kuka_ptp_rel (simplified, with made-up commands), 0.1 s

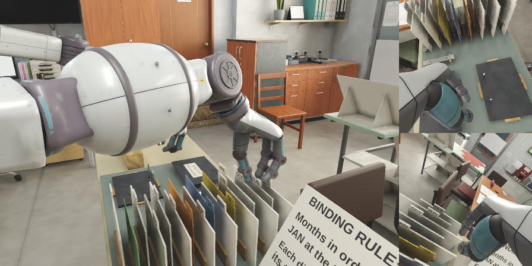R joints 85 24 -79 71 58 -58 31, 885 -21 1041, 0 -1 -100, 94 34 -1, 13, tips 22 41 153, 33 74 154, 9 75 155. L joints 77 58 -80 79 93 -78 -32, 637 441 931, -43 29 -85, -47 73 49, 18, tips 21 -39 153, 30 -77 154, 6 -77 155. Torso joints 559. Base. Camera 751 -590 1351, 2 94 -34, 100 -2 -2

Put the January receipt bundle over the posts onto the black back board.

R: PTP_REL {A1 -0.18, A2 0.06, A3 -0.94, A4 0.05, A5 -0.36, A6 1.00, A7 0.69}
R: GRIP(13.1)
L: PTP_REL {A1 0.19, A2 0.11, A3 0.09, A4 0.17, A5 -0.02, A6 -0.06, A7 0.06}
SET_torso({t1 -0.9})
